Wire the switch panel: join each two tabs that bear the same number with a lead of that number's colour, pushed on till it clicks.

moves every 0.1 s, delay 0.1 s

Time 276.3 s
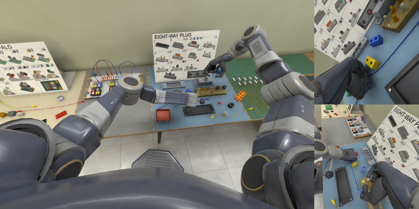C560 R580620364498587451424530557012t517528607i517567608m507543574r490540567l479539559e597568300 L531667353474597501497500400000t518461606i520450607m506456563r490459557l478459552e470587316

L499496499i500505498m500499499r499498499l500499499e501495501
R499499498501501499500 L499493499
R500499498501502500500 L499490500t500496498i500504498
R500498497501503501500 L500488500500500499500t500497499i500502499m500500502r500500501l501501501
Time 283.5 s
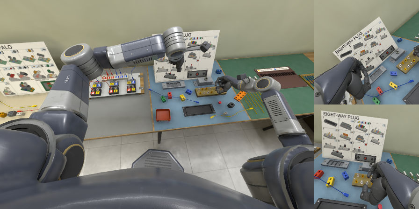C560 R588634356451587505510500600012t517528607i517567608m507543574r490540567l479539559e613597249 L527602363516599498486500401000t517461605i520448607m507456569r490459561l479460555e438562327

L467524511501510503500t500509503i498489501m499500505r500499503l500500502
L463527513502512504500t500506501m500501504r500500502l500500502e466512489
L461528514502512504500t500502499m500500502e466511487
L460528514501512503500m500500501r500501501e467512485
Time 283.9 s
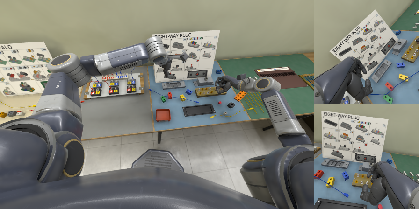C560 R588634356451587505510500600012t517528607i517567608m507543574r490540567l479539559e614597249 L510615369509600498468501405008t517470607i518437608m506457574r490458564l478460558e421569321

L461529513501512503500r500501501l500501501e470513484
L461529513502512504500e476512485
L462530513502512504500r500501501l501501501e479512485
L465531512501511503500e484512487
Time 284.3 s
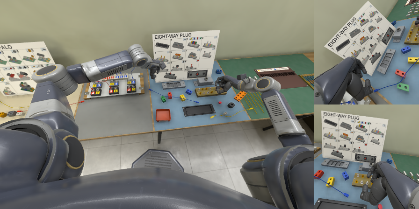C560 R588634355451587505510500600012t517528607i517567608m507543574r490540567l479539559e614597249 L495626375504600499453501411008t517470606i518436608m506456574r490459565l478461559e411573316

L472534510501509503500e490514489
L480538507501507503500e497516492
L488538503501504501500e501517494
L494534501
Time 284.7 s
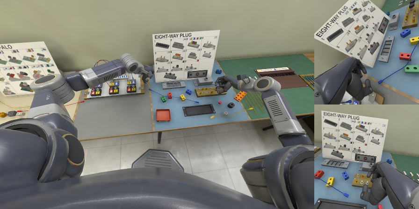C560 R588634356451587505510500600012t517528607i517567608m507543574r490540567l479539559e614597249 L484644379500600499443500418008t517470606i518436608m506456574r490460566l479461559e407581311

L498525499
L500516498
L500507499
hold
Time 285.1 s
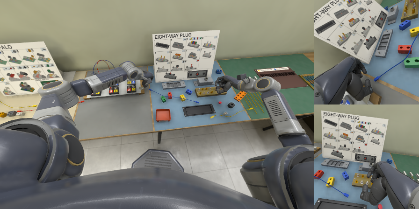C560 R588634355451587505510500600012t517528607i517567608m507543574r490540567l479539559e614597249 L483652379500600500442500418008t517470606i518436608m506456574r490460566l479461559e408585310

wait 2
L501503498
L503507496
L506512494
L508515494
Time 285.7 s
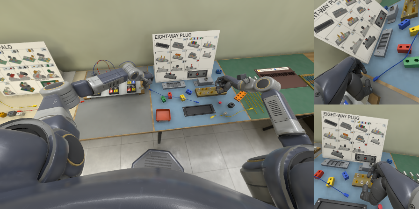C560 R588634356451587505510500600012t517528607i517567608m507543574r490540567l479539559e614597249 L484655379500600500443500418008t517470606i518436608m506456574r490460566l479461559e409587309

L509518494
L508519494e509507502
L505516496e508505502
L502512497
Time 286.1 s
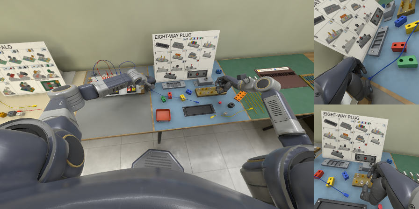C560 R588634356451587505510500600012t517528607i517567608m507543574r490540567l479539559e614597249 L488662377500600500443500418008t517470606i518436608m506456574r490460566l479461559e412590309

L500508498
L499505499
hold
hold
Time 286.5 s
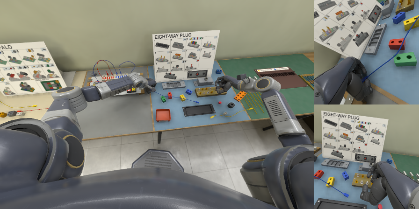C560 R588634356451587505510500600012t517528607i517567608m507543574r490540567l479539559e614597249 L488666376500600500443500418008t517470606i518436608m506456574r490460566l479461559e413592309

Lt500496500i500504500
Lt500495500i501505500
hold
Li501505500
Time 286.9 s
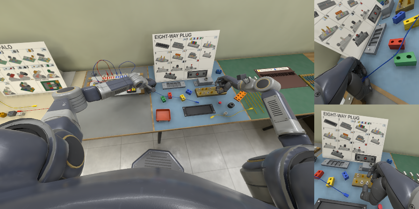C560 R588634356451587505510500600012t517528607i517567608m507543574r490540567l479539559e614597249 L488666376500600500443500418002t517466606i518440608m506456574r490460566l479461559e413592309

Lt500499500i500505500
Lt500499500i500505500
Lt500498500i500505499
Lt500497500
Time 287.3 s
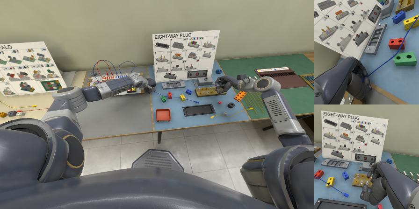C560 R588634356451587505510500600012t517528607i517567608m507543574r490540567l479539559e614597249 L488666376500600500443500418000t517464606i519445609m506456574r490460566l479461559e413592309

Lt500497500
Lt500501500i500501500
Lt501499498i501503498m500500499l500500499
Lt500497497i501506497m500500497r500500497l500500497
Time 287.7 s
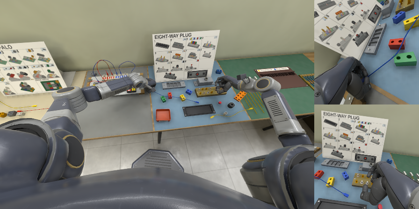C560 R588634356451587505510500600012t517528607i517567608m507543574r490540567l479539559e614597249 L488666376500600500443500418000t517463607i519446608m506456574r490460566l479461559e413592309

Lt501497498i501504498
Lt500496498i501505498m500500497r500500497
Lt500495498i501505497m500500497r500500497l501499498
Lt500494498m500500497l501499498
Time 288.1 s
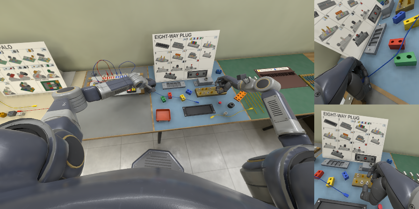C560 R588634356451587505510500600012t517528607i517567608m507543574r490540567l479539559e614597249 L488666376500600500443500418000t518464606i519448608m506456571r490460563l479461557e413592309

Li501506496m500500497r500500497l501499498
Lt501494497m500500497r500500497l500500498
hold
L500497499m500500497r500499497l500500498
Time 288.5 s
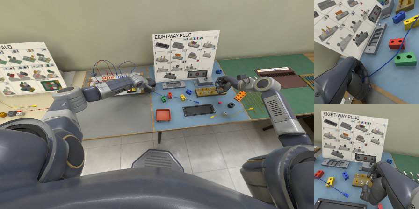C560 R588634356451587505510500600012t517528607i517567608m507543574r490540567l479539559e614597249 L488666376500600500443500418000t518463606i520448608m506456567r490460559l479460554e413592309

L500495499
L500493499
R500498498 L502490498500499500500m500499498r499499499l500499499
R500496498 L504486496
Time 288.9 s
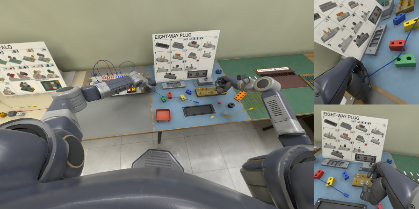C560 R588634355451587505510500600012t517528607i517567608m507543574r490540567l479539559e614597249 L489664376500600500443500418000t518463606i520448608m506456565r491459557l479460552e413591309

R499494497 L507481495500498499500
R499493496 L510477494500496499500r500498499l500499499
R500492496 L513473492499495499500e502492506
R499491496 L516470490499495498500e503490507
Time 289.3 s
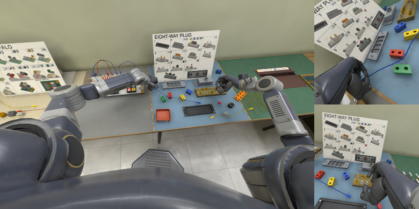C560 R588632354451587505510500600012t517528607i517567608m507543574r490540567l479539559e614597248 L493656374501600500446500416000t518463606i520448608m506455563r490458556l478458551e412590310

R499489495 L518466489499494498500e505491508
R499487494 L521463487499492498500e508491509
R498486493 L524460486499491497500e512490511
R498485493 L526458485499491497500e515487513
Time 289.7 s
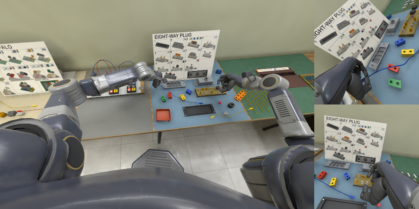C560 R588627353451587505510500600012t517528607i517567608m507543574r490540567l479539559e615595247 L501640369505600498456501410000t518463606i520448608m506455563r490457556l478458551e414586313

R499487493 L526457485499491497500e518487514
R499489494 L525455485499491497500e520484515
R499493494 L523454486499492497500e521480515
R499497495 L521453487499493498500e522478514
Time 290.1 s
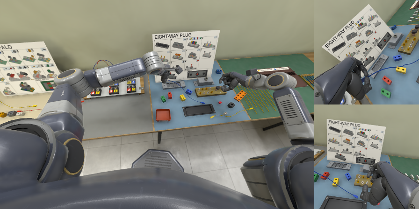C560 R588622350451587505510500600012t517528607i517567608m507543574r490540567l479539559e617593244 L514618362510599498470501405000t518463606i520448608m506455563r490457556l478458551e424577320

R498501496 L519452488499493498500e524476513
R498504496 L518452489499493498500e522477511
R498507496 L515452491499493498500e521477509
R498510497 L513453492499494498500e520476507
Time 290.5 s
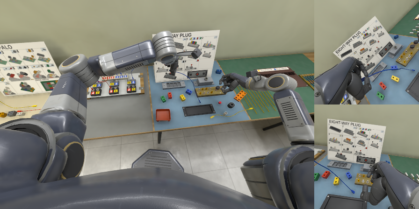C560 R587623349451587505510500600012t517528607i517567608m507543574r490540567l479539559e616594243 L522600358513599498479501402000t518463606i520448608m506455563r490457556l478458551e431570324

R499512498 L511456492499495498500e517476505
R499513499 L509461493499496498500e517476504
R499513499e498507500 L506466495500497499500
R499512499e497505500 L504470497500498499500
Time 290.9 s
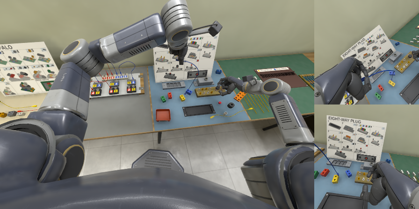C560 R587629348450587505510500600012t517528607i517567608m507543574r490540567l479539559e614597242 L527580355516599498487500401000t518463606i520448608m506455563r490457556l478458551e441556327

R499509499e497503500 L504474497500498499500
R498508499e498504501 L502481496
R499505499e498502501 L501485497500499500500
R499503499e499501501 L501489498500499500500
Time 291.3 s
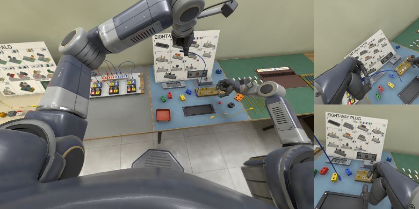C560 R587633348450587505510500600012t517528607i517567608m507543574r490540567l479539559e613598242 L529572354517599498489500401000t518463606i520448608m506455563r490457556l478458551e443552327

hold
hold
L498499500
hold
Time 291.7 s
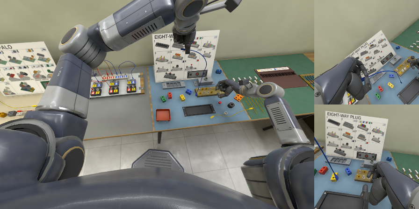C560 R587634348451587505510500600012t517528607i517567608m507543574r490540567l479539559e613598242 L529570354517599498490500401000t518463606i520448608m506455563r490457556l478458551e445550327

hold
hold
hold
hold
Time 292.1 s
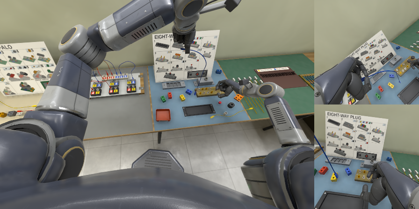C560 R587634348451587505510500600012t517528607i517567608m507543574r490540567l479539559e613598242 L529570354517599498490500401000t518463606i520448608m506455563r490457556l478458551e445550327

hold
hold
hold
hold
